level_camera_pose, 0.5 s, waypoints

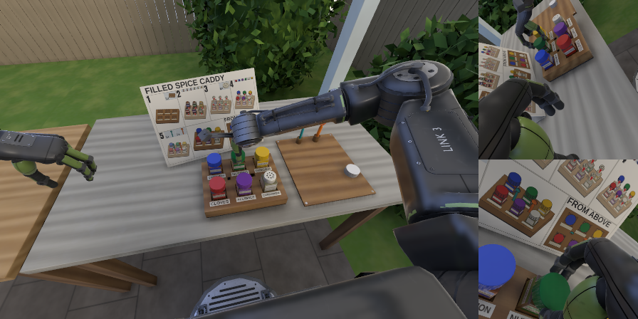R -3 473 421, 0 100 -1, -7 1 100, 43, tips 15 16 124, 24 74 125, 6 73 125, -10 43 56, -22 42 51. L -399 361 243, 0 100 -1, -94 0 -35, 61, tips 15 -9 125, 24 -85 126, 6 -85 125, -10 -40 66, -21 -39 60. Base. Head -11 50. Camera 572, 0 77 64, 100 0 0
R499618355500600499493501600043t500500500i500500500m500500500r500500500l500500500 L400590311500600499406500465061t500500500i500500500m500500500r500500500l500500500 B500500500 E500500

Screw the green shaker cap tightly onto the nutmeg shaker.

R500618355501600500568500573028t501509499i500495499m500496499 Lm500499500 E501500
